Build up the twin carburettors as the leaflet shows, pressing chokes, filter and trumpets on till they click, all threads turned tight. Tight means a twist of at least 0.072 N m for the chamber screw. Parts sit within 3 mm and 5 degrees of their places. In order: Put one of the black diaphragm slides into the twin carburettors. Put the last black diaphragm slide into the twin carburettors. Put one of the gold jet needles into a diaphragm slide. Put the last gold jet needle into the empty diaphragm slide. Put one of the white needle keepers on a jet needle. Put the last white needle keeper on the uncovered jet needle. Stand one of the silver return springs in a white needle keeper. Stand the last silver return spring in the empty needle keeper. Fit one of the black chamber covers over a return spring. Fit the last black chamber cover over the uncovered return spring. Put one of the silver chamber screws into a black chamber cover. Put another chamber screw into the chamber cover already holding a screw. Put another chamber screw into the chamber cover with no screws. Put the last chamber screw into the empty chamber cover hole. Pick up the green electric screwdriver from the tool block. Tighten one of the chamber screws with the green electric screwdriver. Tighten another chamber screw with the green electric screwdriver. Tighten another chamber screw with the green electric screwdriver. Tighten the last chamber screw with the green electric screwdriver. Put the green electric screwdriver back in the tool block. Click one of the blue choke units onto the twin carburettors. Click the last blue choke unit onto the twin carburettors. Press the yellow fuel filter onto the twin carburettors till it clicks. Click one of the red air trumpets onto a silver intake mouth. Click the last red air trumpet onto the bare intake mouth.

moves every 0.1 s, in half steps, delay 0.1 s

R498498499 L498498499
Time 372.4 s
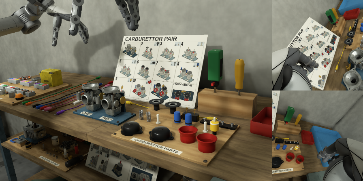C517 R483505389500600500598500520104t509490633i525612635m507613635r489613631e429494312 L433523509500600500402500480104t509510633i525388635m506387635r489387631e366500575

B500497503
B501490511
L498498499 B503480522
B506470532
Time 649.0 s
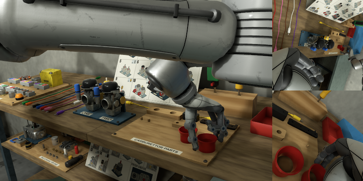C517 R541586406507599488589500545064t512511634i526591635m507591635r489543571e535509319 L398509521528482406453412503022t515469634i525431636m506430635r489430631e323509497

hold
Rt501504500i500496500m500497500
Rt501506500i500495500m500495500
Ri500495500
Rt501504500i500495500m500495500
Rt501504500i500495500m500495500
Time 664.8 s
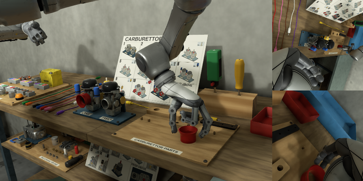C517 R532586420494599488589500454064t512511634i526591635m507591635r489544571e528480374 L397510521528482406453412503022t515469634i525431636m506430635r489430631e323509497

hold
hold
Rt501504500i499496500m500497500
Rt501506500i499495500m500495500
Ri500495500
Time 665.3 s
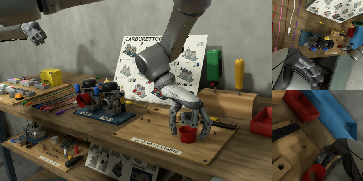C517 R532586420494599488589500454058t513514634i525588635m507589635r489544571e528480374 L397510521528482406453412503022t515469634i525431636m506430635r489430631e323509497

Rt501504500i500495500m500495500
Rt501504500i500495500m500496500
Ri500495500m500496500
Rt501504500i500495500m500496500
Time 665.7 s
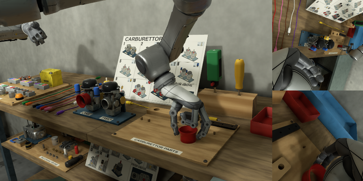C517 R532586420494599488589500454047t513519634i525582635m507583635r489544571e528480374 L397510521528482406453412503022t515469634i525431636m506430635r489430631e323509497

Rt501504500i500496500m500496500
Ri500496500m500496500
Rt500499500i500501500m500496500
Rt501514498i499494499m500494499r500500499
Rt503531492i498486497m499488496r500500497
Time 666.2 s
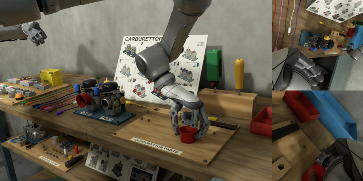C517 R532586420494599488589500454043t513519634i526579635m507579635r489544571e528480374 L397510521528482406453412503022t515469634i525431636m506430635r489430631e323509497

Rt505543485i498479495m499482494
Rt504540485i498479494m499482493r500500497
Rt504540485i498477493m500479492r500500497
Rt504539485i497476493r500500497
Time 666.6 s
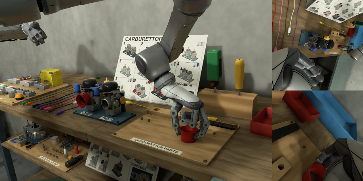C517 R532586420494599488589500454038t514525633i526578635m506579635r489544568e528480374 L397510521528482406453412503022t515469634i525431636m506430635r489430631e323509497

Rt504539485r500500497
Rt504539485r500501497
Rt504539485r500501497
R500486498t504539485r500501497
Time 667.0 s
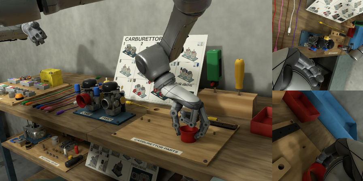C517 R532586420494599488589500454038t514525634i526578635m507579635r489544564e528480374 L397510521528482406453412503022t515469634i525431636m506430635r489430631e323509497

R500466498t504539485r500501497
R496442499502502501500t503539485e498460492
R488422501508506500500t503539485r499501499e500448482
R477422506516510500500t503539485
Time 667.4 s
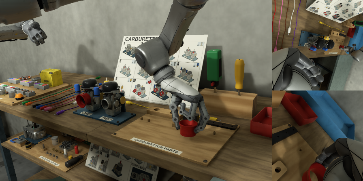C517 R531577421494599490588501453038t514525634i526578635m507578635r489545561e528472371 L398510521528482406453412503022t515469634i525431636m506430635r489430631e323509497

R466444511523514503500t503539485
R458466512528518503500t503539485r500501500
R456480515530520503500t503539485
R454488515530520503500t503539485
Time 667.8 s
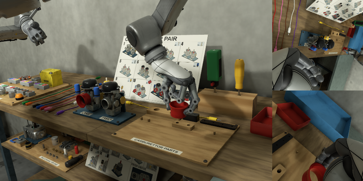C517 R523566424493599509582511444037t514525634i526578635m507578635r489546561e529467366 L397509521528482406453412503022t515469634i525431636m506430635r489430631e323509497

R454490513530520503500t503539485
R453490511530520503500t503539485
R454490513532520503500t503539485
R454490513532518503500t503539485
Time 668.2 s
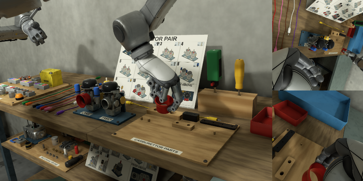C517 R513564429495595531573525436037t514525634i526578635m507578635r489547561e530467365 L397510521528482406453412503022t515469634i525431636m506430635r489430631e323509497

R452492514529518501500t503539485
R452494514529520501500t503539485e496502516
R452498514532520503500t503539485e496508517
R454498513532518503500t503539485e495512520
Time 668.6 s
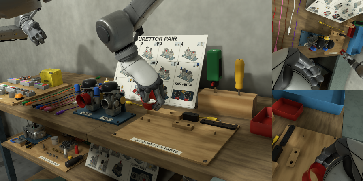C517 R503562434501585553563540434037t514525634i526578635m507578635r489547561e529468367 L397510521528482406453412503022t515469634i525431636m506430635r489430631e323509497

R454500513530518503500t503539485e492516527
R452504514530520503500t502539485
R452506514532520503500t502539485
R452508514532518503500t502539485
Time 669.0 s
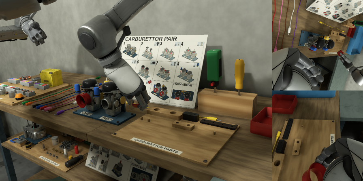C517 R494563438509571570553556436037t514525634i526578635m507578635r489547561e527472373 L397510521528482406453412503022t515469634i525431636m506430635r489430631e323509497

R452508514529518501500t502539485
R452510514529520501500t502539485
R452514514532520503500t502539485
R452516514532520503500t502539485e470552555
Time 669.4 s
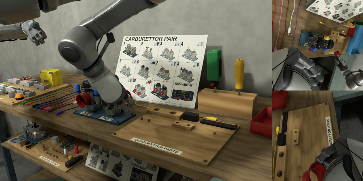C517 R484564442519554582544570444037t514525634i526578635m507578635r489547561e523481384 L397510521528482406453412503022t515469634i525431636m506430635r489430631e323509497

R451516512531520501500t502539485e465552558
R451518512531520501500t502539485e462558557
R450518514532520503500t502539485
R452518516530520503500t502539485
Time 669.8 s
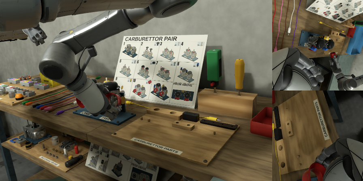C517 R474567447531534589536582455037t514525634i526578635m507578635r489547561e515493396 L397509521528482406453412503022t515469634i525431636m506430635r489430631e323509497

R452518514530520503500t502539485e448556550
R452518516531518501500t502539485e434542558
R453520520529518501500t502539485e430528558
R462522528525516502500t502539485e430518552
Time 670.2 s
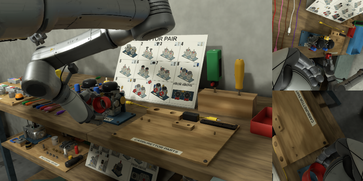C517 R464571451544515589529591470037t514525634i526578635m507578635r489547561e502503408 L397510521528482406453412503022t515469634i525431636m506430635r489430631e323509497

R477524539517510502500t502539485e437498544
R490526544509504502500t502539485e447478538
R502522541504502499500t501539486e460476528
R505514528t501539486e477484516
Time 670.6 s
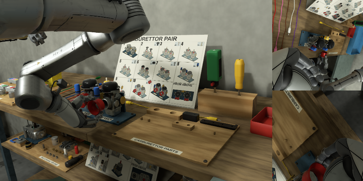C517 R460575459550505586527594479037t514525634i526578635m507578635r489547561e492502415 L397510521528482406453412503022t515469634i525431636m506430635r489430631e323509497

R502504510t501539486m499480493e493490506
Rt501539485e500492502
Rt501539485
Rt501539485
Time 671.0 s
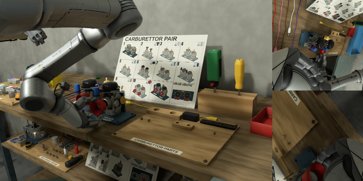C517 R460577462550504586527594479037t514524634i525578635m506578635r489547561e489499418 L397510521528482406453412503022t515469634i525431636m506430635r489430631e323509497

R500498502499504502500t501539485
R504498509499510502500t501539485
R508498517498512500500t501539485
R513498519500510500500t501539485
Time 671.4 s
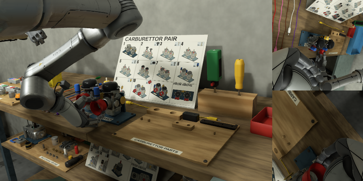C517 R461577464554506584525594477037t514524634i525578635m506578635r489547561e489500418 L397509521528482406453412503022t515469634i525431636m506430635r489430631e323509497

R515498519t501539485
R517498520t501539485
R520498522t501539485
R517498520t500539485
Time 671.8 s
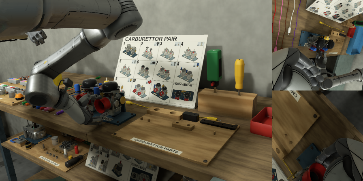C517 R464577468557506582525594476037t514524634i525578635m506578635r489547561e489500417 L397510521528482406453412503022t515469634i525431636m506430635r489430631e323509497

R520498522t500539485
Rt504540485i498478494
Rt504540485
Rt504540485
